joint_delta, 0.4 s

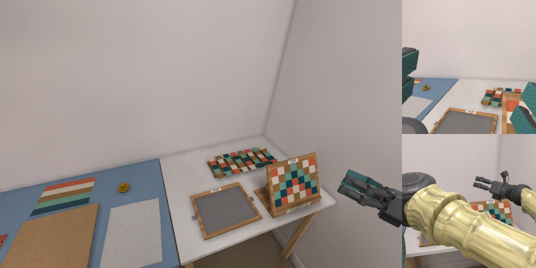R joints 104 127 75 141 -23 -25 132, 450 -425 424, 77 63 -4, 55 -71 -44, 112. Torso joints 735. Base. Camera 138 -4 802, 83 -3 -56, -4 -100 0

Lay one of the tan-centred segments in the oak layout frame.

R511455477486532526478500
